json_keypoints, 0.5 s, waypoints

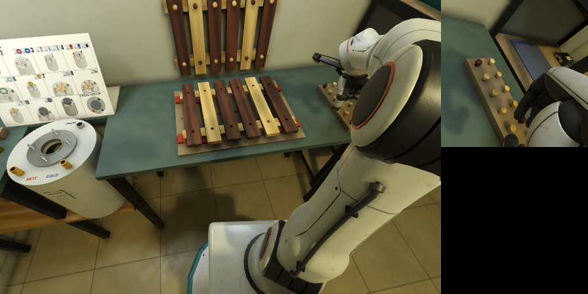R 565 -328 89, -6 -11 -99, 64 -76 4, 15, tips 25 41 154, 24 92 157, 8 61 105, -14 57 94, -30 56 84. Camera 14 153 604, 58 -2 -81, -3 -100 0
{"arm": {"points": [572.2, -315.4, 208.4, 553.9, -314.8, 88.6, 576.2, -341.3, 90.1], "thumb": [24.5, 40.8, 154.5], "index": [24.3, 92.2, 156.9], "middle": [8.4, 61.2, 104.6], "ring": [-13.8, 57.0, 94.0], "little": [-30.3, 55.8, 84.2]}}

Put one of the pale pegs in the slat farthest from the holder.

{"arm": {"points": [564.1, -362.2, 208.1, 548.7, -367.7, 88.4, 568.1, -388.1, 90.2], "thumb": [24.4, 46.2, 152.5], "index": [25.1, 83.9, 153.7], "middle": [8.4, 62.2, 102.6], "ring": [-13.8, 57.0, 91.0], "little": [-30.3, 55.8, 82.2]}}
